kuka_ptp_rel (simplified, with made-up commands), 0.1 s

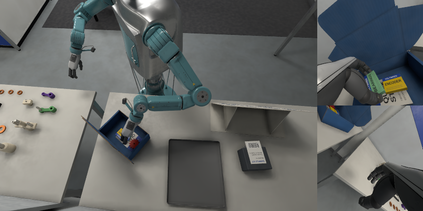R joints 58 38 -68 119 31 -73 29, 474 -101 957, 19 -16 -97, 76 65 5, 52, tips 15 13 124, 22 80 125, 4 80 126. L joints -24 54 18 132 26 -73 69, 375 418 933, 14 -15 -98, -79 -61 -2, 65, tips 15 -7 124, 21 -86 125, 4 -87 125. Torso joints 352. Base. Camera 332 747 1791, -19 -40 -90, -86 51 -5

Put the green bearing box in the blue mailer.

R: GRIP(52.3)
L: PTP_REL {A1 5.20, A2 0.39, A3 -5.71, A4 -0.04, A5 0.06, A6 -0.26, A7 -0.72}
L: GRIP(50.1)
